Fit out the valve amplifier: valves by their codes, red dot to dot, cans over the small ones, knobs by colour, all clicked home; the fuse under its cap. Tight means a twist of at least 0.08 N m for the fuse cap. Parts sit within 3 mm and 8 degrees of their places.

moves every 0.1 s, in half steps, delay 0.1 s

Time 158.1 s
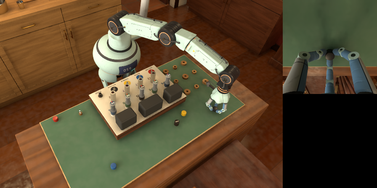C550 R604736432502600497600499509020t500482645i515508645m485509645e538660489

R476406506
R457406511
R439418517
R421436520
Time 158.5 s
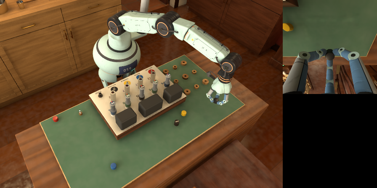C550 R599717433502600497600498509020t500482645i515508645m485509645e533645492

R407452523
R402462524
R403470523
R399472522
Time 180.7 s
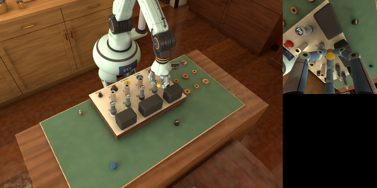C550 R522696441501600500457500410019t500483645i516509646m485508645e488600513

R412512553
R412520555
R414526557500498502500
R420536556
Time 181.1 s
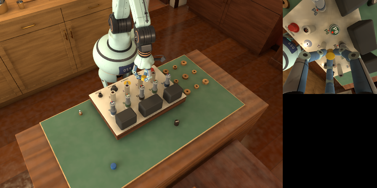C550 R503699452500600500457500410019t500483645i516509646m485508645e481594525

R426544552
R439554543
R454560534
R475550518t500519490m524488485
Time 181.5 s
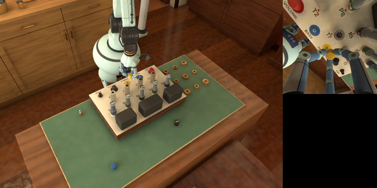C550 R487708464500600500458500409019t500483645i516509646m485508645e478593531

R490534507
R498518502
hold
hold
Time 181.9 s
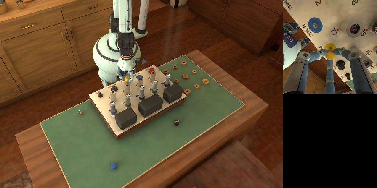C550 R483717466500600500458500409019t500483645i516509646m485509645e478593528

hold
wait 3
R500506500
R500514500
R500520500
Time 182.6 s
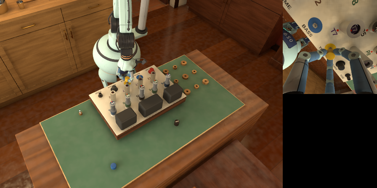C550 R483717466500600500458500409019t500483645i516509646m485509645e479593527

R500520500
R500512500
hold
hold
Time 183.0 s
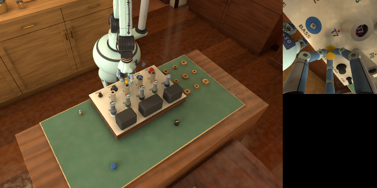C550 R483721466500600500458500409019t500483645i516509646m485509645e479594524

hold
R500504500t500528482i466480472m533481474
R500508500t500532478i461478465m538479467
R500516500t500532477i461477464m538479466
R500524500
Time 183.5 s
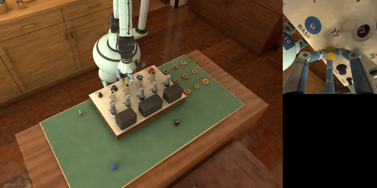C550 R483722466500600500458500409018t500484645i516510645m485508645e479594523

R500524500t500530479i462475464m539480466
R500528500i462476465m539479464
R500526498
hold
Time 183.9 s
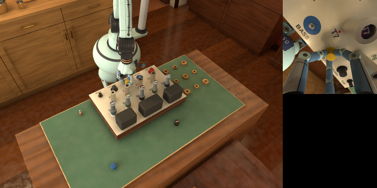C550 R483723466500600499458499409018t500485644i515511644m485507644e479595522

R500526500
hold
R500522500
R500508500
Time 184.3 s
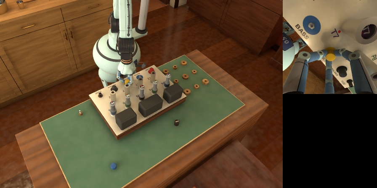C550 R483724466500600499458499409017t500484644i514511644m484505644e479595522

R500494500
R500492500
hold
hold
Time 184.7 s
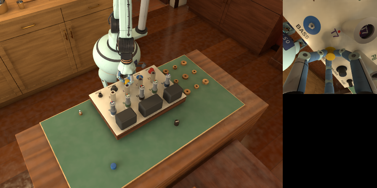C550 R483723466500600500458500409018t500484644i514511644m484505645e479595522

R500498500t500524486i470480477m533485476
R500500500t500509496i489492494m513494494
Rt500499500i501500500m499500500
Rt500497500i502501500m498501500
Rt500496500i504502500m497502500
R500498502t500486501i512505501m489509501
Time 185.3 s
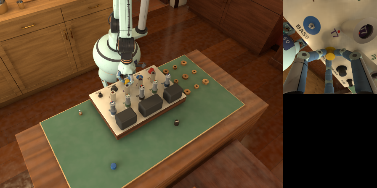C550 R483723466500600500458500409024t500481645i516513645m481506646e479595522

R500484500i513505501m488511500
R500466500t500491501i509503501m492508500
R500446500m498503501
R500436500m500501501
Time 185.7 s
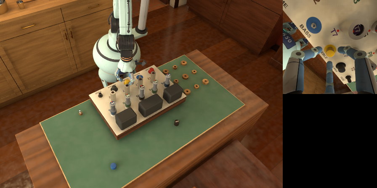C550 R483717466500600500458500409049t500468646i528517646m471516646e479594526

R500444500
R500458500
R500478500
Rt500499501
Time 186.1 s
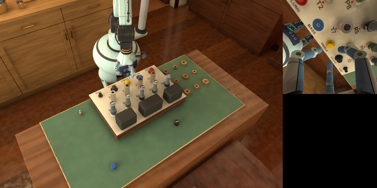C550 R483706466500600500458500409050t500468646i528517646m471516647e477592535

hold
hold
hold
B500497500
B500492500
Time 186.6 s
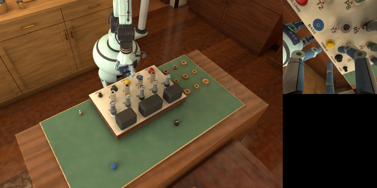C550 R483706466500600500458500409050t500467647i528517646m471516647e477592535

B500486500
B500481500
B500477500
B500473499
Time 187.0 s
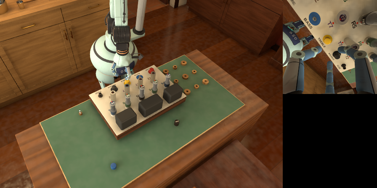C550 R478706462500600500458500409050t500467647i528517646m471516647e473592532

B500469499
B500466499
B500465500
B500464500
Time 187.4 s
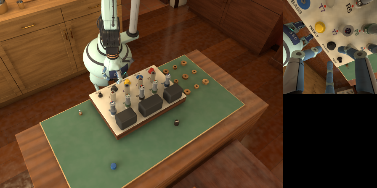C550 R466706454500600500458500409050t500467647i528517646m471516647e462592525

B500465500
B499466499
B499468499
B500470499
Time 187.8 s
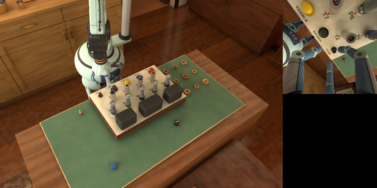C550 R453706445500600500458500409050t500467647i528517646m471516647e449592516

B500474500
B500478500
B500483500
B500489500
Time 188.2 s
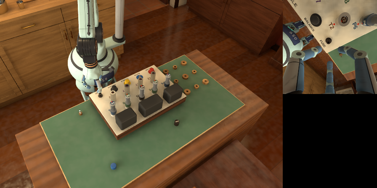C550 R444706439500600500458500409050t500467647i528517646m471516647e439592509

B500494500
hold
hold
hold
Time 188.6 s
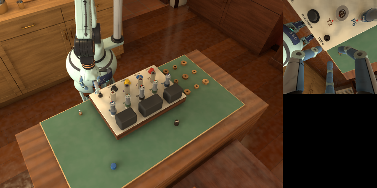C550 R442706438500600500458500409050t500467647i528517646m471516647e437592507

hold
hold
R504496478t500501500i500499501m501500500
R510494453
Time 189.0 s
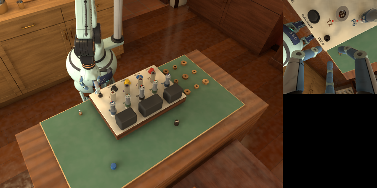C550 R442706437500600500458500409050t500467647i528517646m471516647e437592507

R516504426i500499500
R519516408
R520524402
R522526400
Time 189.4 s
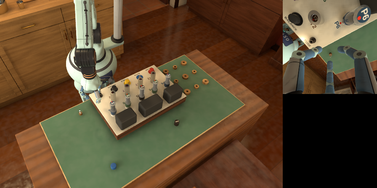C550 R446707421499600501458500409049t500468647i528516647m472516647e439595494

R524526402
R526526404
R530526403
R532526403
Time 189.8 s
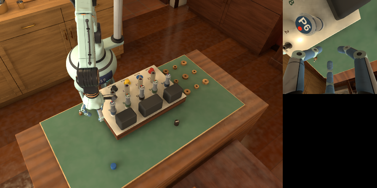C550 R451713399499600501457501410049t500468647i528516647m472516647e442604474

R534526405
R537526407
R539524409
R541526408
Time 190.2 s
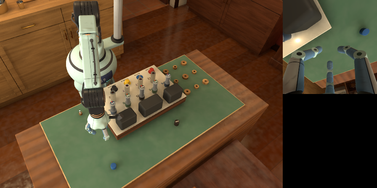C550 R459719379499600501457501409049t500468647i528516647m472516647e445617457

R543526408
R545528410
R541528416
R536530427
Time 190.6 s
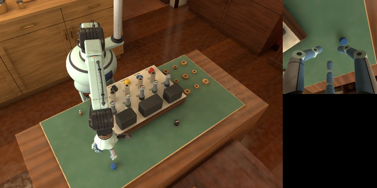C550 R468724359499600501457501410049t500468647i528516647m472516647e450637442

R524528452
R514522475
R505510490
R502502496
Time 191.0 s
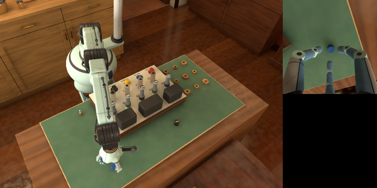C550 R473730350499600501457500409049t500468647i528516647m472516647e453658434

hold
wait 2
R500520500t500513500i490494500m510494500
R500540500
R502538500t500514500i489494500m511493500
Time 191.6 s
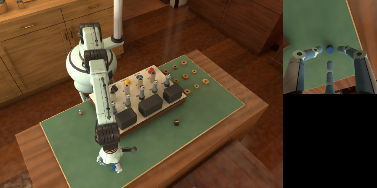C550 R473731350500600500457500410044t500470647i526515647m474515647e453659433

R502526498500500498500i495497500m505497500
R500514500i495498500m505497500
Rt500505497i495497497m506497497
Rt500512494i485491492m515491492
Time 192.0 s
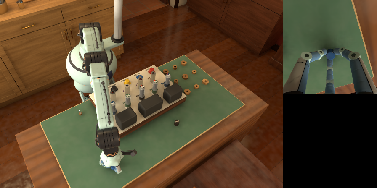C550 R473737350500600500457500409023t500483648i518510647m482510648e453662433

Rt500518490i478487486m522488486
Rt500514493i481490490m518490490
Rt500514493i480489489m519490490
hold
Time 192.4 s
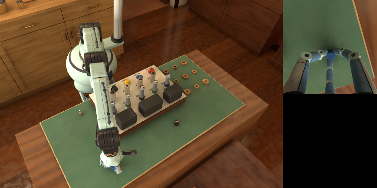C550 R473737350500600500457500409019t500485646i517509646m484509646e453661433

R500496500
R500476500
R502450502
R502424506
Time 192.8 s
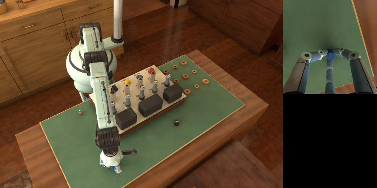C550 R473735350500600500457500409020t500485646i517509646m484509646e453661433

R503406514
R504402528
R510406543
R513422561m519491489
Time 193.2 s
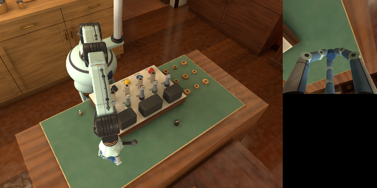C550 R474716353501600500457500410020t500485646i517509646m484509646e452649437

R516438575
R519454587t500515492i478489487m521490488
R520464595t500517491i476487485m523489486
R520472601t500519490i474486483m525487484
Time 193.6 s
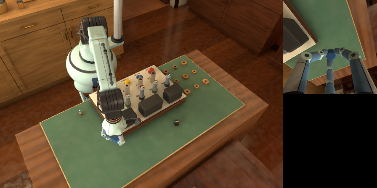C550 R478702369501600500457500410019t500485646i517509646m484509646e453626451

R520476601t500519489i472485482m526487483
R520478599
R522482599
R522486599
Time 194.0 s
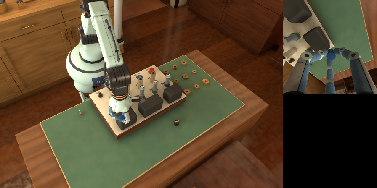C550 R482697391500600499458500409019t500486646i517509646m484510646e452610469

R520488599
R520490601
R522492603
R522496603
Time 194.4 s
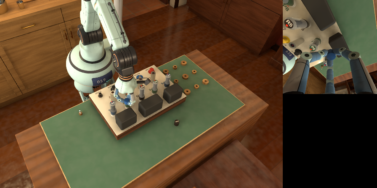C550 R487694413500600499457500410019t500486646i517509646m484510646e450600485

R522500601
R522504601
R520508601
R520510601
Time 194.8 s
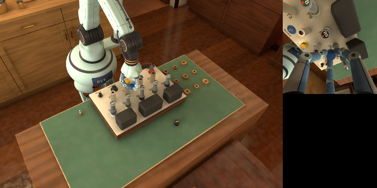C550 R492694435500600499457499410019t500486646i517509646m484510646e445595498

R522512599
R522518601
R522522599
R520534593t501518490i472486481m526487483
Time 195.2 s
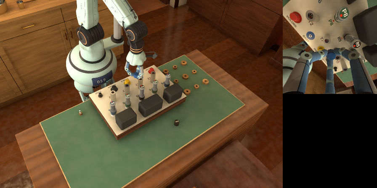C550 R496697457500600499457499410019t500486646i517509646m484510646e439592507

R519550585
R513562561502500500500
R509570539
R506556520
